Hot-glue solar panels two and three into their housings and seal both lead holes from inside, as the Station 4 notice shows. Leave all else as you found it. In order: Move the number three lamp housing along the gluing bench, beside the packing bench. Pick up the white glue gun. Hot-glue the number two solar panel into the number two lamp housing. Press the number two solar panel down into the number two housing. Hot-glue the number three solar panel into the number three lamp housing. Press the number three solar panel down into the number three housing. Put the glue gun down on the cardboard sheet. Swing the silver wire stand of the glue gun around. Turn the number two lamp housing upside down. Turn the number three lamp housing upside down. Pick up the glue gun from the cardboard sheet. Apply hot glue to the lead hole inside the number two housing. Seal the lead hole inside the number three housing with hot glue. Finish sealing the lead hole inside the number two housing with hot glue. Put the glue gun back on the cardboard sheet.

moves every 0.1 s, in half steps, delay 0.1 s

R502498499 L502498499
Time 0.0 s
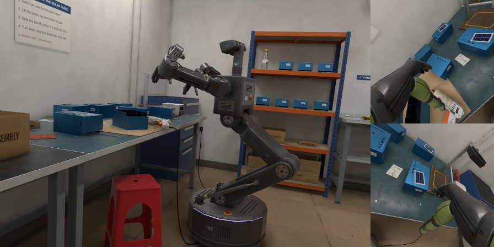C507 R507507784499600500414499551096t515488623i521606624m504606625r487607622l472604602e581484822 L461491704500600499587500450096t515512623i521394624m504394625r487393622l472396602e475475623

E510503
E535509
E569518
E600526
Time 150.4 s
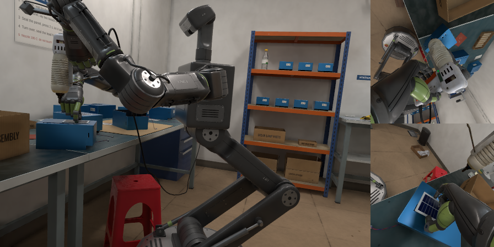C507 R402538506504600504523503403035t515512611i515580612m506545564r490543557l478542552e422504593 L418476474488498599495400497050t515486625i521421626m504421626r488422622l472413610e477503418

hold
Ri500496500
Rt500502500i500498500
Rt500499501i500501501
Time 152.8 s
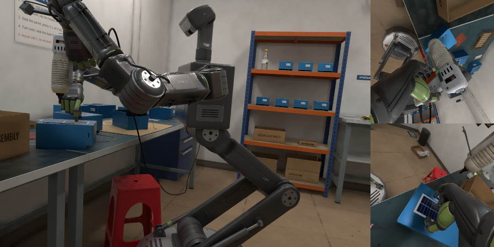C507 R402535506504600504523503403038t515510614i515583615m506544574r490541565l479539559e422503593 L418476474488498599495400497050t515486625i521420626m504421626r487421622l473411609e477503418

R502498502498500502500t501509492i501490492
R499500504492502507500t502512492i502489492
R497502503492502508500t501504499i500499500
R498502502495500505500t501507499i501494498m500500498r500500498l500501499
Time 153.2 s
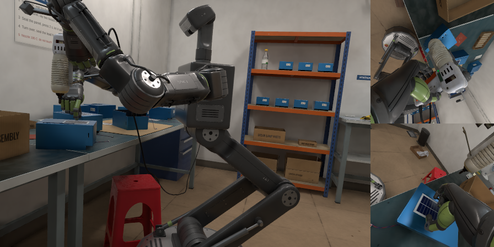C507 R402535506502600502522502403027t516518609i516575609m506544574r490540566l479539560e422504595 L418476474488498599495400497050t515486625i521420626m504421626r487421622l473411609e477503418

R496504499t500501498i501496498m500500501r499500500l500501500
R498504500t501510494i503485492m500500498r500500498l500501499
R500504502t500499498i500500499m500500501r500500501l500500501
R500504502t500502499i500497499m500500499r501500500l500499500
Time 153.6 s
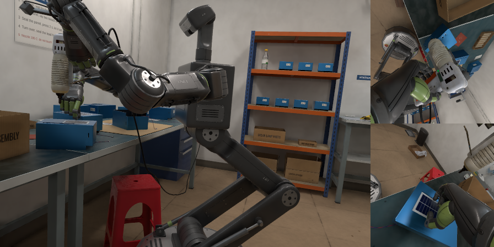C507 R401536506500600500522500403018t517523606i518569607m506544574r490540565l479540559e422505595 L418476474488498599495400497050t515486625i521420626m504421626r487421622l473411609e477503418

R500506502t500497501i499506502m500500501r500500501l500499501
R502506502m500500501r500500501
hold
R502500502
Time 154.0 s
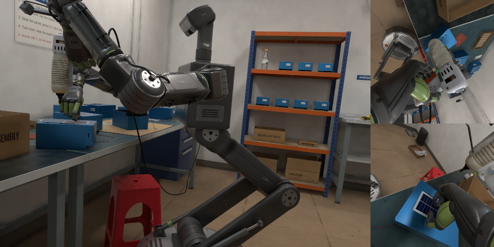C507 R400538506500600500522500403019t517523606i517570607m506544574r490540566l478539560e422506595 L418476474488498599495400497050t515486625i521420626m504421626r487421622l473411609e477503418

hold
hold
hold
R503500503
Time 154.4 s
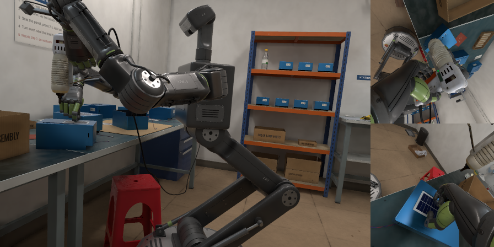C507 R400538506500600500522500403020t517523606i517571607m506544574r490540566l478539560e422506595 L418476474488498599495400497050t515486625i521420626m504421626r487421622l473411609e477503418

R502504502
R502508502
R502510500
R502510502
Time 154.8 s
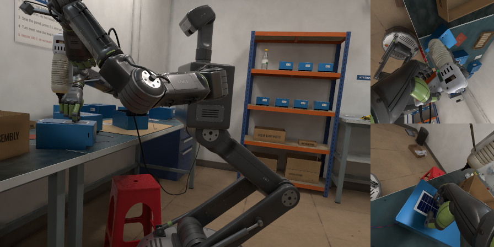C507 R400539506500600500522500403020t517522606i517571607m506544574r490540566l478539560e423506595 L418476474488498599495400497050t515486625i521420626m504421626r487421622l473411609e477503418

R502512502i499501501
hold
Ri499501502
Rt500499501
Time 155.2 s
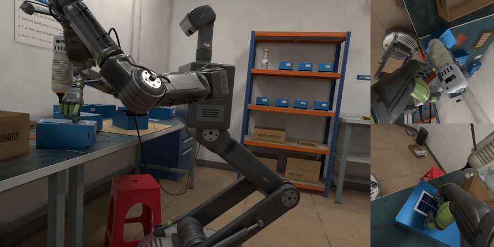C507 R400540506500600500522500403020t517523605i517571606m506544574r490540566l478539560e423507595 L418476474488498599496400497050t515486625i521420626m504421626r487421622l473411609e477503418

Rt500499502i499502502
hold
hold
Ri499502503
Ri499503503
R502510502
hold
hold
Ri499504502
hold
hold
Ri499505503
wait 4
Ri499506503
hold
hold
hold
Ri498506503
hold
Rt500498502i498507503
Rt501498501
hold
hold
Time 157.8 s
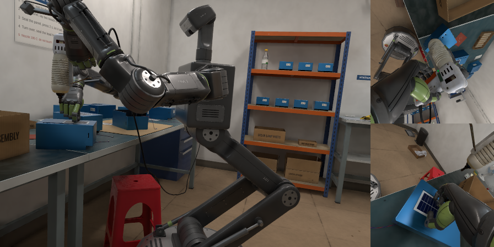C507 R400539506500600499522499403020t517523607i517572608m506544574r490540566l478539560e423507595 L418476474488498599495400497050t515486625i521420626m504421626r487421622l473411609e477503418

R502498502
R502496502
R502482500
R503462503t499501499i499502501 L503496503500500500500
R501432513i500498499
